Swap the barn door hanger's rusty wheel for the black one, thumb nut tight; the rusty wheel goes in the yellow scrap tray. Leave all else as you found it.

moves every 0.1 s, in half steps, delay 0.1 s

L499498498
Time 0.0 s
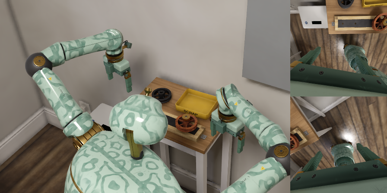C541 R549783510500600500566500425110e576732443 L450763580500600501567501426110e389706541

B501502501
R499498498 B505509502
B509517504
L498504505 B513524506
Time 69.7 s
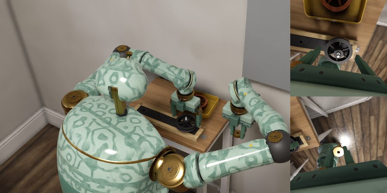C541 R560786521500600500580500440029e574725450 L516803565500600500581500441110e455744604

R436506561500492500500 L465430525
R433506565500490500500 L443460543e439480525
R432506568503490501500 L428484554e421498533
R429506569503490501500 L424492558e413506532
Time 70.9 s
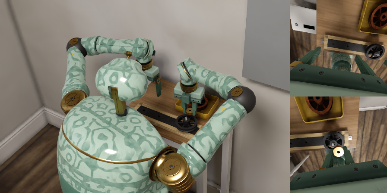C541 R518792563501600499591499458029e556726503 L475786597501600500581499441110e405739614

R497524504501498502500 L459496530
R500512500500498500500 L471498523
R500504500 L480500514
hold
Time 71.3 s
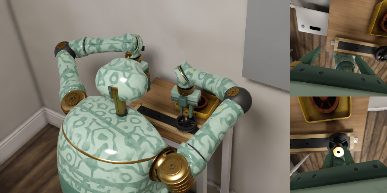C541 R516798566500600500591500460029e555730505 L465786604500600500580500441110e394741612

hold
L499498498
hold
R499500498
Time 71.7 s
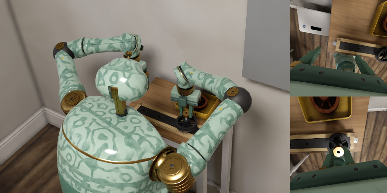C541 R516798566500600500592500460029e555730506 L464786605500600500581500441110e392742612

R499504498
R499508498
R499508498
R499506498
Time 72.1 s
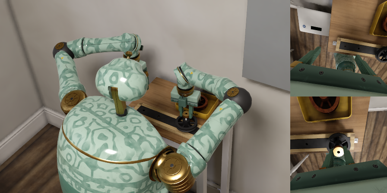C541 R516799566500600500592500460029e555730506 L464786605500600500581500441110e392742612

R499506498
R501508497
R502508499
R502506499
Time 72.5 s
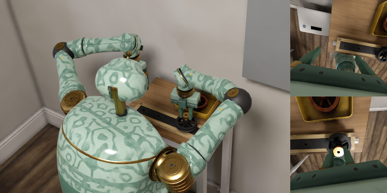C541 R516801565500600500592500460029e555731506 L464786605500600500581500441110e392742612

hold
hold
R502502499500546500500
R502502499500594500500
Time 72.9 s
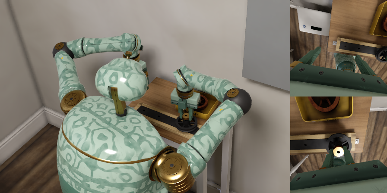C541 R516801565500600500592500460029e555732506 L463786605500600500581500441110e392742612

R502502499498608501500
R502502499500610500500
R502502499500612500500
R502502499500610500500
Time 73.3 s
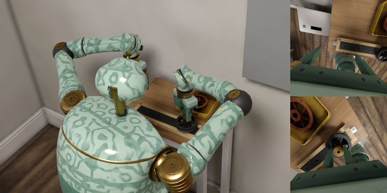C541 R516802566500600500538500408029e556734506 L463786605500600500581500441110e392742612

R502502499499610498500
R504502498497610499500
R503502496500610500500
R503502496499612498500
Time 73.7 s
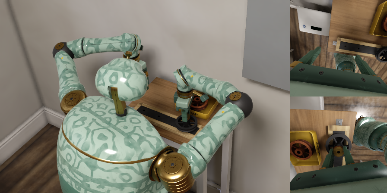C541 R516802566500600500458500409029e556736506 L464786605500600500581500441110e392742612

R501502497497610499500
R501502497498610501500
R501502497498610501500e504524500
R501502497498610501500
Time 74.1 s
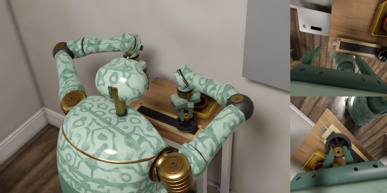C541 R516802566500600501404500471029e557739506 L464786605500600500581500441110e392742612

R501502497498612501500
R501502497498610501500
R501502497498608501500
R501502497498610501500
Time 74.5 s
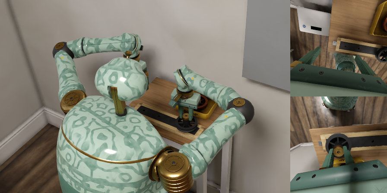C541 R516802566500600501415500552029e558743506 L464786605500600500581500441110e392741612

R501502497498612501500
R499502498498610501500e503532501
R500502500498608501500
R500502500500610500500
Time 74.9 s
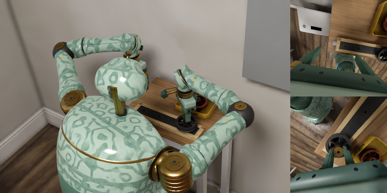C541 R516802565500600500482500598029e558748506 L464786605500600500581500441110e392741612

R500502500500610500500
R500502500498610501500 L500500500
R500502500500610500500
R500502500500602500500
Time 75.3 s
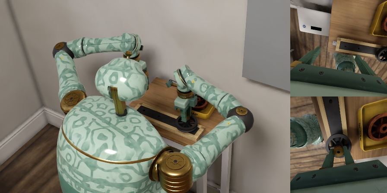C541 R516802565500600500561500580029e558754507 L464786605500600500581500441110e392741612

R500502500500564500500
R500502500500522500500
hold
hold
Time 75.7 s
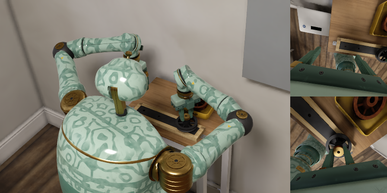C541 R516802565500600500591500542029e558757507 L464786605500600500581500441110e392741612

R500498500
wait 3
R500500500500500500513
hold
hold
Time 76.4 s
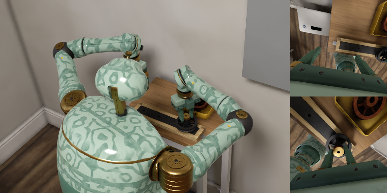C541 R516802565500600500591500542042e558757507 L464786605500600500581500441110e392741612

hold
R499498498500484500500
R499498498500440500500
R500498500500406500500
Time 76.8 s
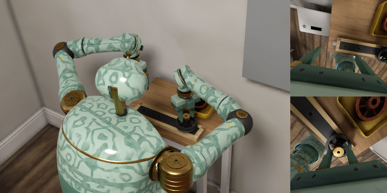C541 R516802565500600500585500552042e558757507 L464786605500600500581500441110e392741612

R500500500500394500500
R500500500501392502500
R499498498501392502500
R499498498500392500500
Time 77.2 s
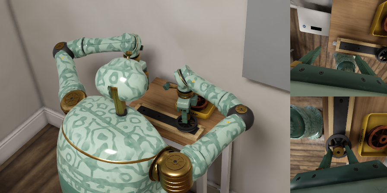C541 R516802565500600500521500598042e558751506 L464786605500600500581500441110e392741612

R499500498500392500500
R499500498500392500500
R500498500500390500500
R499498498500390500500
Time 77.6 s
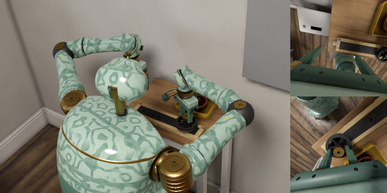C541 R516802565500600500441500581042e558745506 L464786605500600500581500441110e392741612

R499498498501392502500
R500498500501392502500
R500500500500392500500
R499500498500392500500
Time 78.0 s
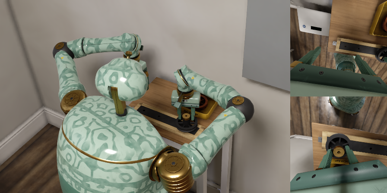C541 R516802566500600500401500511042e558741506 L464786605500600500581500441110e392741612

R499498498501392502500
R499498498501392502500
R499500498501392502500
R500498500500392500500
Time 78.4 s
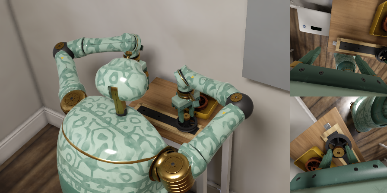C541 R516802565500600500426500433042e557737506 L464786605500600500581500441110e392741612

R500498500500392500500
R499500498501392502500
R499500498501392502500
R500498500500390500500
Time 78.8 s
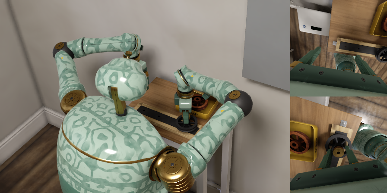C541 R516802565500600500499500400042e556734506 L464786605500600500581500441110e392741612

R500498500500390500500
R499498498501392502500
R499498498501392502500
R500500500500408500500
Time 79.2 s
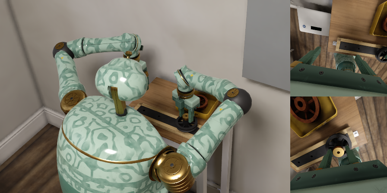C541 R516802565500600500574500433042e555732506 L464786605500600500581500441110e392741612

R500500500500452500500
hold
R499498498
hold
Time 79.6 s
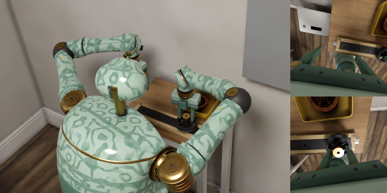C541 R516802566500600500592500460042e555731506 L464786605500600500581500441110e392741612

R499500498500500500481
hold
hold
hold
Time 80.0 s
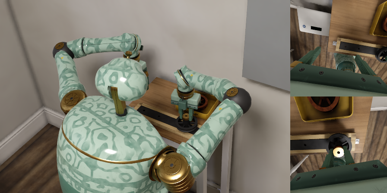C541 R516802565500600500592500460029e555731506 L464786605500600500581500441110e392741612

R500498500500518500500
R499496498499560498500
R499496498499594498500e504512500
R499494498499606498500
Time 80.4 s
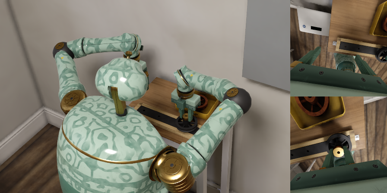C541 R516802565500600500575500434029e555731506 L464786605500600500581500441110e392741612

R499494498499610498500
R499494498499610498500
R499494498499608498500
R499494498499608498500
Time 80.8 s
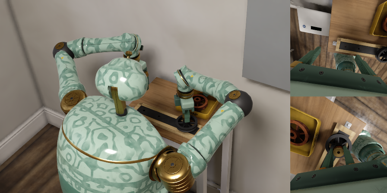C541 R516802565500600500501500400029e556734506 L464786605500600500581500441110e392741612

R499494498499608498500
R499494498500608500500
R499494498500608500500
R499494498499610498500
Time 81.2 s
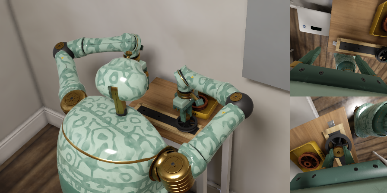C541 R516802566500600500427500432029e557736506 L464786605500600500581500441110e392741612

R499494498499610498500
R499494498500608500500e504520500
R499494498500608500500
R499494498500608500500
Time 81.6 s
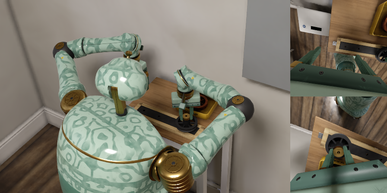C541 R516802566500600500400500509029e557740506 L464786605500600500581500441110e392741612

R499494498500608500500
R499494498500610500500
R499494498500610500500
R499494498497608499500
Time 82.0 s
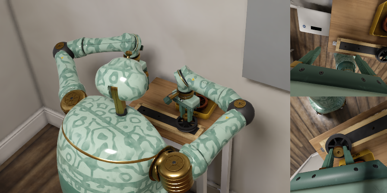C541 R516802565500600501441500580029e558744506 L464786605500600500581500441110e392741612

R499494498498608501500
R499494498500608500500
R499494498499608498500e501526502
R499494498500608500500
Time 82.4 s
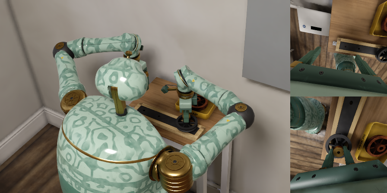C541 R516802565500600500520500598029e559749506 L464786605500600500581500441110e392741612

R499494498500608500500
R499494498500606500500
R499494498500590500500
R499494498500550500500
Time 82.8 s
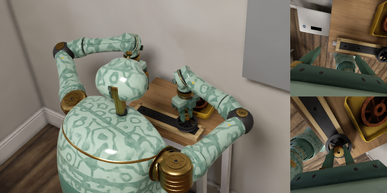C541 R516803565500600500585500553029e558755507 L464786605500600500581500441110e392741612

hold
hold
R499498498500500500500
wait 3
R499498498500500500513
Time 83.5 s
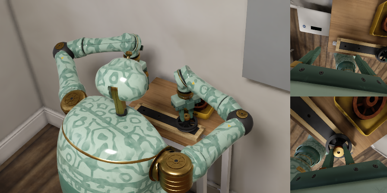C541 R516803565500600500591500541029e558756507 L464786605500600500581500441110e392742612

hold
hold
R499500498500470500500
R499498498500424500500
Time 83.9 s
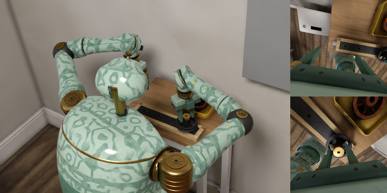C541 R516802565500600500591500541042e558756507 L464786605500600500581500441110e392742612

R499498498500400500500
R499498498500394500500
R499498498500392500500
R500498500500390500500
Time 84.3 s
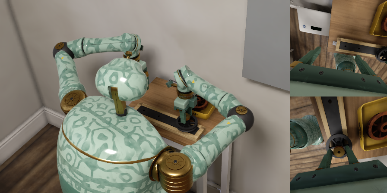C541 R516802565500600500545500589042e559751506 L464786605500600500581500441110e392742612

R500498500500392500500
R499498498501392502500
R499498498501392502500
R499498498500392500500
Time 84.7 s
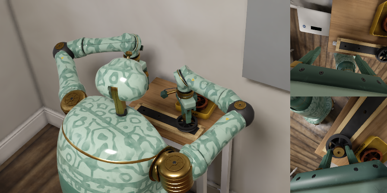C541 R516802565500600500463500593042e558746506 L464786605500600500581500441110e392742612

R497498499500390500500
R500498500500392500500
R499498498500392500500
R499498498501390502500
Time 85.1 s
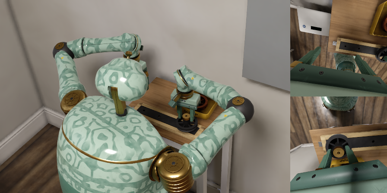C541 R516802565500600500406500535042e558741506 L464786605500600500581500441110e392742612

R499500498501390502500
R500498500501392502500
R500498500500392500500
R500498500500392500500
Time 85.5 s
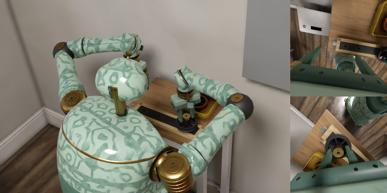C541 R516802565500600500411500454042e557737506 L464786605500600500581500441110e392742612

R499498498501392502500
R499498498501392502500
R499498498500392500500
R497498499500392500500
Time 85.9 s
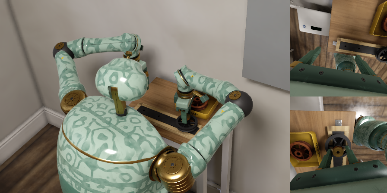C541 R516802565500600500475500403042e556734506 L464786605500600500581500441110e392742612

R500498500501392502500
R502498499501392502500
R499498498500392500500
R497498499500392500500
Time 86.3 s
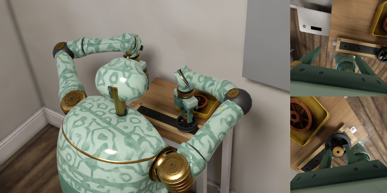C541 R516802565500600500555500417042e555732506 L464786605500600500581500441110e392742612

R500500500500420500500
R502500499500466500500
hold
hold
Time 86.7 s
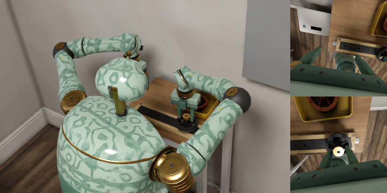C541 R516802565500600500592500460042e554730506 L464786605500600500581500441110e392742612

R497498499500500500481
hold
R500498500
hold
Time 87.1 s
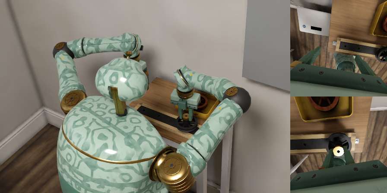C541 R516802565500600499592500460029e554730506 L464786605500600500581500441110e392742612

hold
R500498500502530499500
R500500500502574499500
R503500501500600500500e506514499
R503500501500608500500
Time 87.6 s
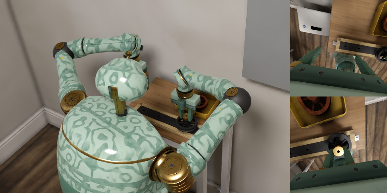C541 R516802565500600500578500437029e555731506 L464786605500600500581500441110e392742612

R502500499499608498500
R502500499499608498500
R504500498499610498500
R503500496499610498500
